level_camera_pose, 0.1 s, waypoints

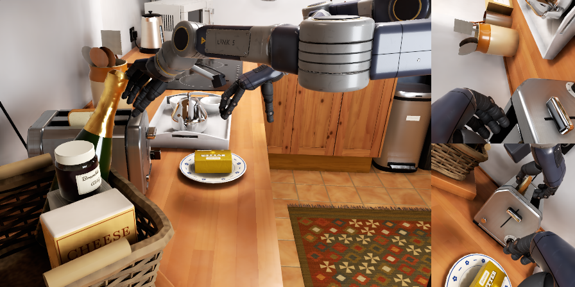R 82 347 876, -15 99 -2, -97 -15 -17, 96, tips 15 -12 123, 21 106 124, 4 106 125, -13 107 122, -28 104 102. L -179 302 818, -61 78 -11, 24 5 -97, 44, tips 15 -17 124, 21 -76 125, 4 -76 125, -12 -77 122, -28 -79 109. Camera 519, 0 43 90, 100 -1 0
R521587469485599498403485483096t500500500i500500500m500500500r500500500l500500500 L455575454439578489524505403044t500500500i500500500m500500500r500500500l500500500

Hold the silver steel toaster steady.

R521587469485599497403485484096 L455575455439578489524505403045t500501500m500501500
